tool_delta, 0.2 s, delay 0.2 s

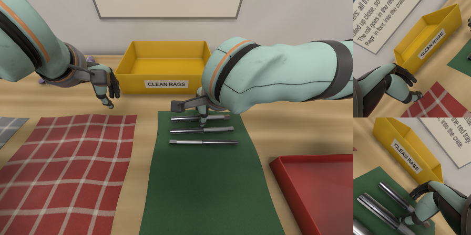R 66 271 231, 0 100 -3, 1 3 100, 49, tips 12 9 105, 18 71 106, 4 70 105. L -160 219 238, 0 100 0, 1 0 -100, 23, tips 12 -21 105, 18 -57 106, 3 -57 105. Base. Head 0 28. Camera 297, 0 77 63, 100 0 0

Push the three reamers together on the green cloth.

R500500495505500500532t501479498i500519499m500520500 L500500500500500500501t500500500i500499500m500500500 B500500500
